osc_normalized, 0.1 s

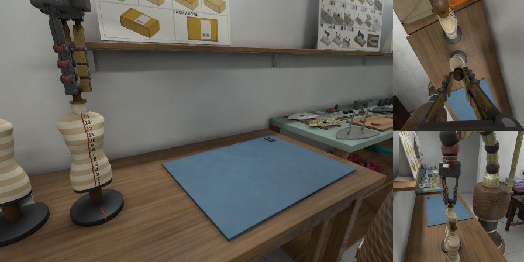R 620 430 305, 0 1 -100, 88 -47 0, 25. Camera 148 473 355, 76 -55 -34, -58 -81 1

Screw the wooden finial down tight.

[0.002, 0.000, -0.001, 0.000, 0.000, 0.000, 0.39]
